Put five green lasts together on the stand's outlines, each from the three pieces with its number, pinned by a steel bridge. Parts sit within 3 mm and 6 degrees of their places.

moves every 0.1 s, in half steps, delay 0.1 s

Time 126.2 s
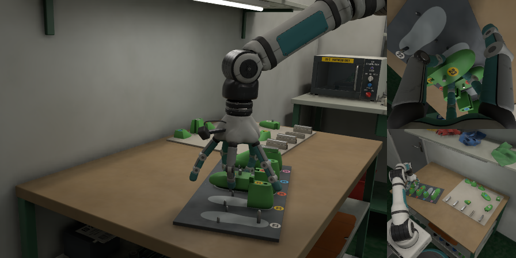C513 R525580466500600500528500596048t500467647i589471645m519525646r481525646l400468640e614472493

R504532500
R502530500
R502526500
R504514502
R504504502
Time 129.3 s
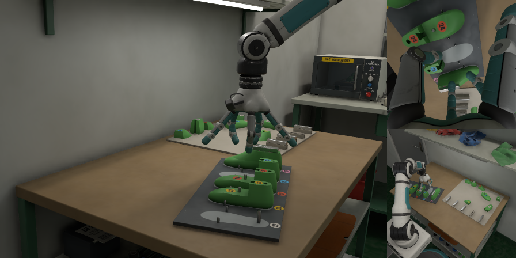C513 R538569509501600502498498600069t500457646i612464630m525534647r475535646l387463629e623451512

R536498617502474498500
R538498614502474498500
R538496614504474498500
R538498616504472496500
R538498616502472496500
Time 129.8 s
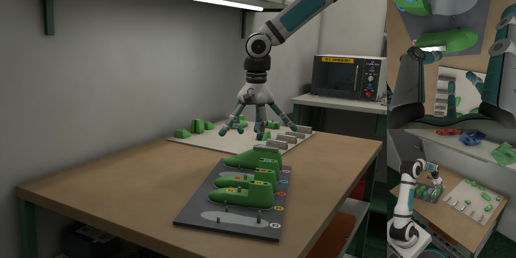C513 R547569541503600504473497596069t500457646i612464630m525534647r475535646l387463629e628446526

R538498616502474498500
R538498616502474498500
R538498616502474496500
R538498616502474496500
R538498614502472496500
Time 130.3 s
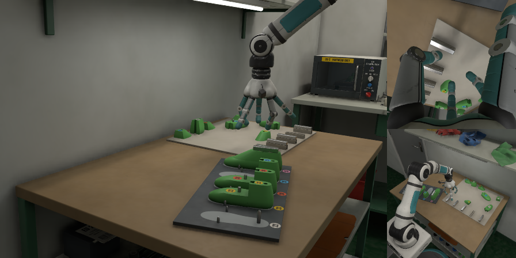C513 R557569574505600505449498586069t500457646i612464630m525534647r475535646l387463629e631447540

R538502614502472496500
R535510613502474498500
R535520609502478498500
R528534587502484498500
R521546562502490498500
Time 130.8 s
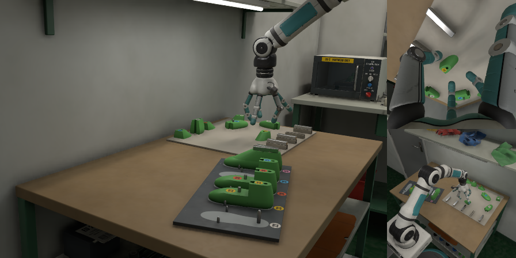C513 R566572606506600507429500570069t500457646i612464630m525534647r475535646l387463629e634453555

R514542533502494500500
R505530511
R502516502
hold
R502498500
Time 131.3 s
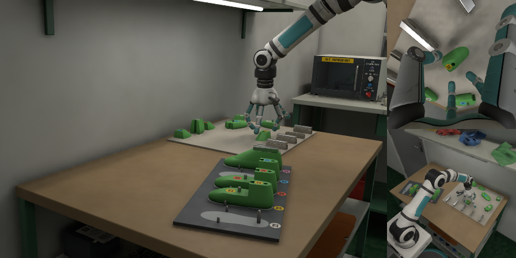C513 R569582615507599508425500566069t500457646i612464630m525534647r475535646l387463629e632460561

hold
Rt500501500i501500499m499499500r500499500
R502504500t500504500m497496500r502496500
R502514500
R502524500t500504500i502499498m497496500
R502528500t500504500m497496500r502497500
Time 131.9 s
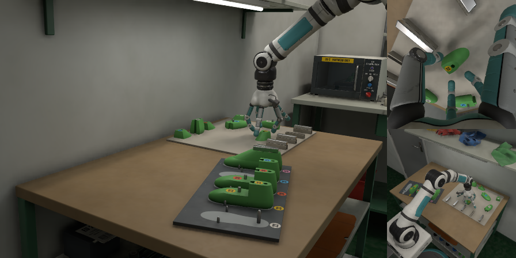C513 R569584615507599508425500566062t500461646i611464631m523531647r477532646l387463629e631460561

R504526500t500504500m497496500r502497500
R504518500t500504500m497496500r502497500
R502510500t500504500m497496500r502497500
Rt500504500m497496500r502497500
Rt500504500m497496500r502497500
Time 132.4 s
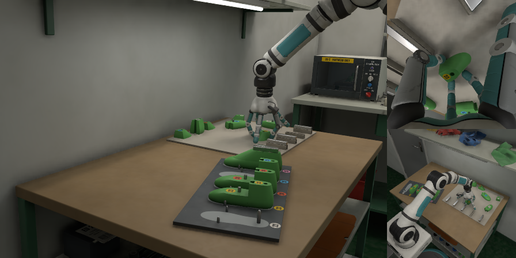C513 R569590615507599508425500566050t500467646i612463630m518525647r480528646l387463629e630464562

Rt500504500m497496500r502497500
Rt500504501m497496500r502497501
Rt500504501m498498500r502497501
Rt500499500m500500499r503496500
Rr504495500
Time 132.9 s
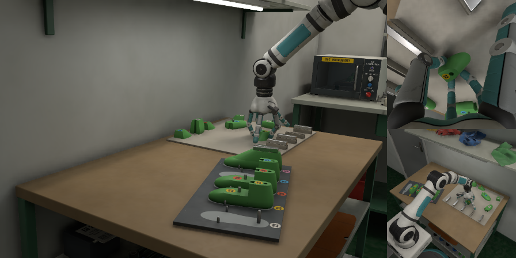C513 R569589614507599508425500566041t500472648i612463630m516523647r482524647l387463629e630464562

Rr504495500
Rt500503499m499498499r501499499
Rt500507498i499500500m497496499r502497498l501500501
R504498500t500510496i496501503m496494497r503495496l505501504
Rt500510496i502500498m496493497r504493496l507502506
Ri502500498
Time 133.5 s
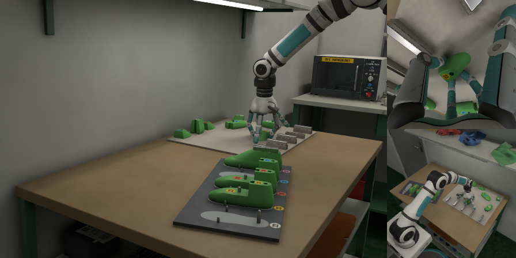C513 R569590614507599508425500566038t500472646i609464633m515522646r485521647l389464631e630464562

Ri502499498r503494497
Ri502499498
Ri502499498
Ri502499498
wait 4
R502482500
R502464500
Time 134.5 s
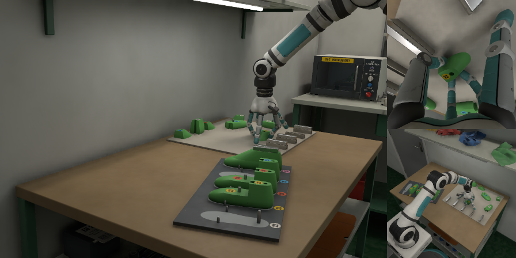C513 R569589615507599508425500566037t500472646i606465635m515522646r485521646l394465635e630464562

R499436494
R498418482500504500500
R488420449500510500500
R478438416500516498500
R472460395500522498500
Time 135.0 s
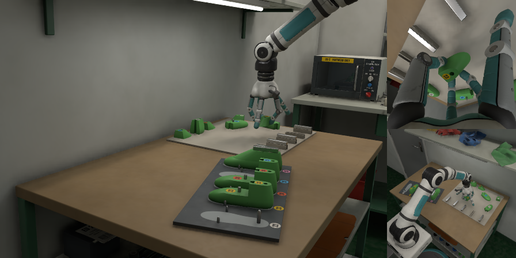C513 R567573609507599508428499569037t500472646i606465635m515522646r485521646l394465635e634454556

R471480387498526500500
R471492387498526500500
R473496386498526500500
R471496387498526500500
R471498387500526500500
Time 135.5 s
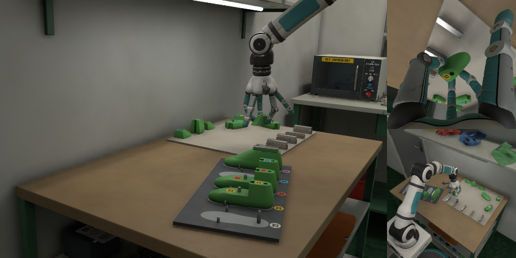C513 R558567575509599506448500585037t500472646i606465635m515522646r486521646l394465635e631447539

R471498387500526500500
R472498384498526502500
R473498386498526502500
R471498387498526500500
R471498387498526500500
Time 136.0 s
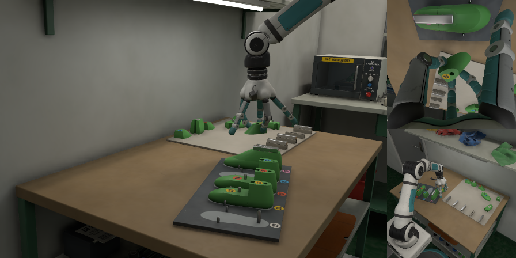C513 R551567546510599504469499595037t500472646i606465635m515522646r486521646l394465635e628447528

R471498387498526500500
R471496387498526502500
R473498386498526502500
R473498386500526500500
R471496387500526500500
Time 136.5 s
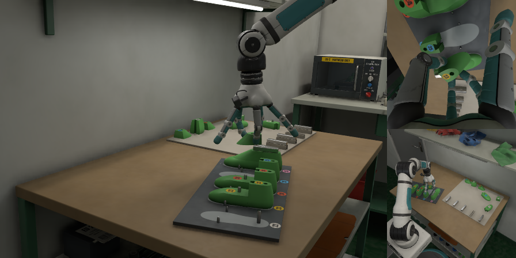C513 R542567514510599501494500600037t500472646i606465635m515522646r486521646l394465635e623451515

R471498387498526502500
R473498386498526502500
R473502388498526500500
R474506394498522500500
R477512410500516502500
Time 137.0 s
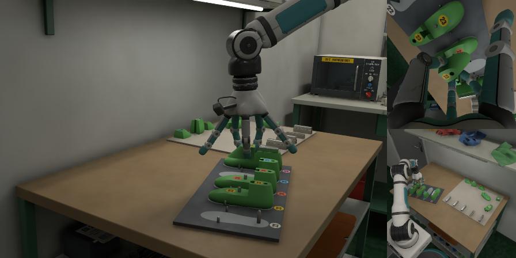C513 R534568482510599499519499598037t500472646i606465635m515522646r486521646l394465635e618461501

R484518429500510502500
R491522457
R495520478
R499510494
hold
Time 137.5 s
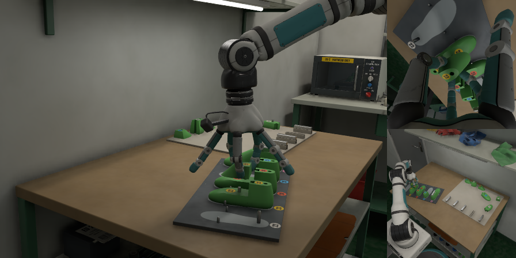C513 R529573465510599498527499596037t500472646i606465635m515522646r486521646l394465635e614472493

R504498502
hold
hold
hold
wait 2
R504500502500502504500
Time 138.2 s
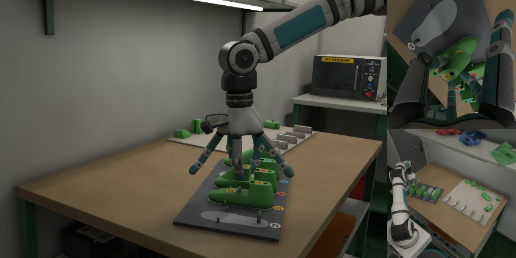C513 R529574465509600498527500596037t500472646i606465635m515522646r486521646l394465635e614472493

R504504500501502508500
R504510500
R504516500
R504518502
R504516502
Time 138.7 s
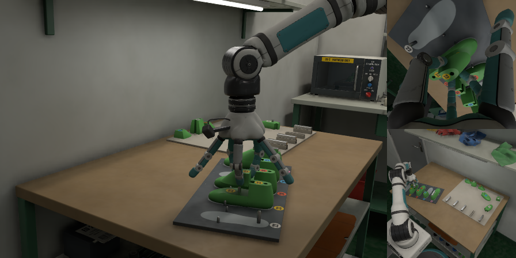C513 R529577464506600498528500596037t500472646i606465635m515522646r486521646l394465635e615471493

R504514500
R504514500
R504512500
R504510502
R504504502
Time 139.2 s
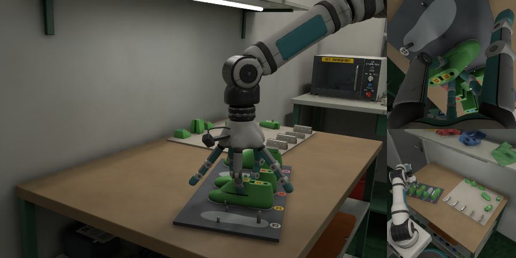C513 R529582464506600498528500596037t500472646i606465635m515522646r486521646l394465635e614474492

R502500502
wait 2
Rt500507497i502500499m498495498r502496498
R504496500t500502499i501500500m499498499r501498499
Rt500499500m500501500r500501500
hold
Rt500499500m501501500r499501500
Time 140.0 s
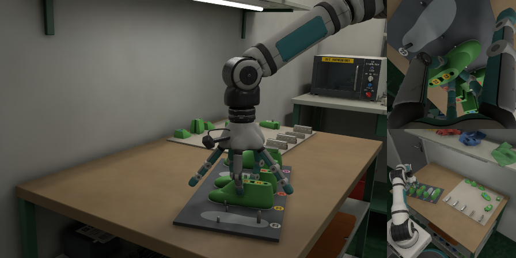C513 R530582464506600498528500596038t500471647i607465634m515522646r485522646l394465635e614474492

R502496502m501501500
Rt500497500m502502500r498502500
Rt500495500i503499498m504505500r496505500l498499498
Ri505498496r495505500l496499496
Ri505498495m503503500l495499495
Ri504499496l495499496
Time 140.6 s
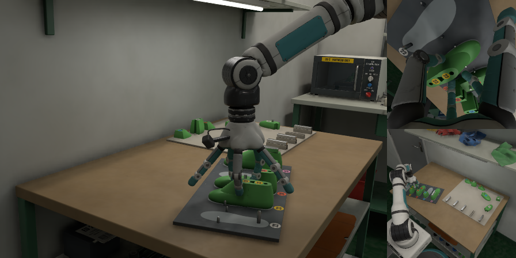C513 R529582465506600498528500596052t500465647i609464632m519528646r480527646l391464632e614474492

R504490500t500504500i503499497m499497501r502498501l496499497
R504474500t500505500i504499496
R507458511500498500500m498496500r503497500
R516444532500492500500t500504499i503499497m498497499r502497499l501500501
R527444557500482502500t500501500i504499496m499499500r501498500l501500500
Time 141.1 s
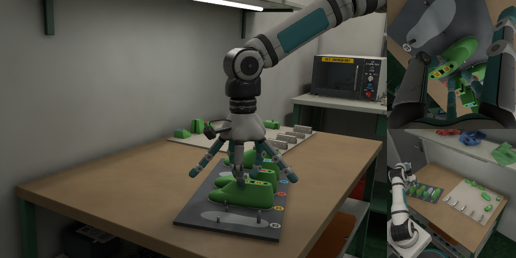C513 R530576466506600498527500596045t500470647i609464633m518524647r482525647l387463629e615471493

R538462582498466502500l500500499
R545482595498450500500l499500499
R543492596498444500500
R543494594498442502500
R543496594498440502500
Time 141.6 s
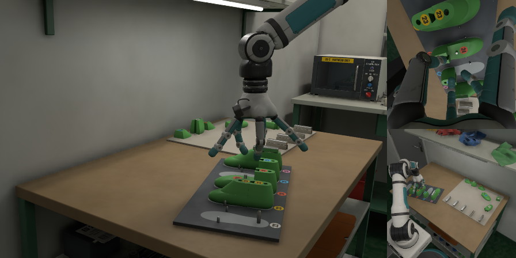C513 R540569490505600498486502599043t500471647i609465633m518524647r483524647l387463628e622454504

R543496594498440500500
R543498594498440500500
R543498594498440502500
R543498594498440502500
R543498594500440502500
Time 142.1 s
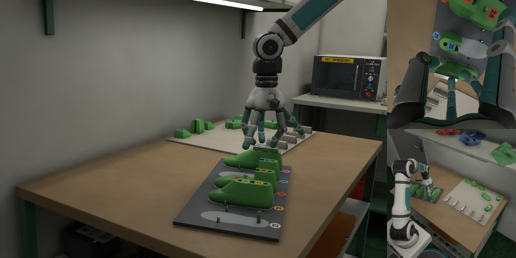C513 R551569516504600498434504575043t500471647i609465633m518524647r483524647l387463629e629444515

R541498594500442502500
R541496594500442502500
R543498594500440500500
R543498594500440500500
R543498592500440500500
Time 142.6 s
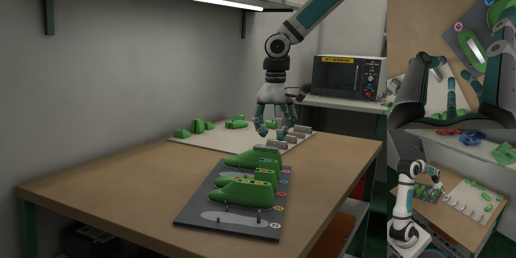C513 R562569542503600499404503527043t500471647i609465633m518524647r483524647l387463629e635439527

R543498592500440502500
R543498594500440502500
R543498594500440502500
R543498594500440500500
R543498594500440500500
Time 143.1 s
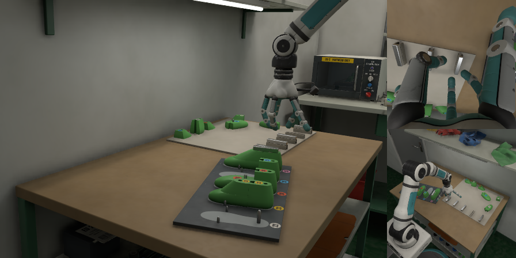C513 R573569568501600499405501470043t500471647i609465633m518524647r483524647l387463629e641437538

R543500594500440502500
R543506592500442502500
R543512592502444502500
R538522584502452502500
R532534569502466500500
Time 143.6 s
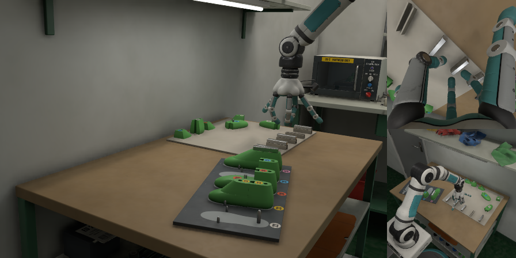C513 R584571594500600499435500424043t500471647i609465633m518524647r483524647l387463629e645439549

R522538548502480500500
R513534525
R507522507502498500500
R502508502
hold
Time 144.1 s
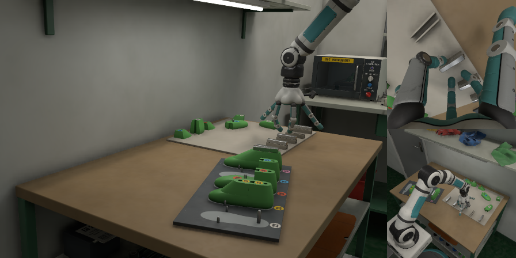C513 R588580603501600500445500416043t500471647i609465633m518524647r483524647l387463629e643445557

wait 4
R502500498
hold
hold
hold
R502504500t500503500m498497500r502497500
